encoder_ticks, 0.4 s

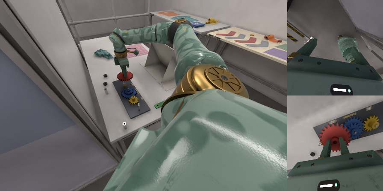R joints 108 71 -113 84 -114 94 -66, 467 -503 976, 0 -1 -100, -77 64 -1, 27. L joints -12 133 6 111 146 -74 43, 410 389 1098, 0 0 -100, 0 -100 0, 110. Torso joints 348. Base. Head -62 48. Camera 100 -69 1383, 31 -59 -74, -88 -47 0
3276,2861,758,3008,752,3112,1293,27,1913,3561,2120,3315,3712,1207,2535,110,348,0,0,2048,1342,2595

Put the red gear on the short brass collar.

3253,2840,765,3004,765,3094,1320,10,1914,3560,2119,3316,3712,1208,2535,110,348,0,0,2048,1342,2595
